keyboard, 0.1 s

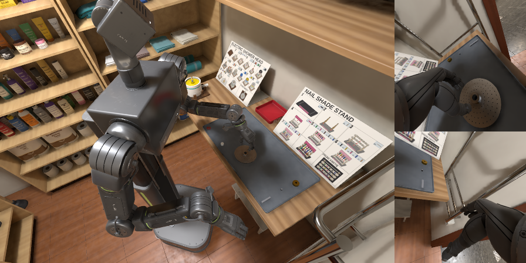R 40 787 203, 0 100 0, 96 0 -27, 81, tips 13 -10 103, 18 89 104, 3 90 105, -11 90 102, -24 88 86. L 166 851 609, 0 100 1, -68 0 73, 38, tips 12 -14 105, 20 -65 106, 5 -65 105, -9 -34 55, -18 -33 50. Base. Camera 925, -8 75 65, 99 11 0

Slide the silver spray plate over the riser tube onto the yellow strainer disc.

L> x1
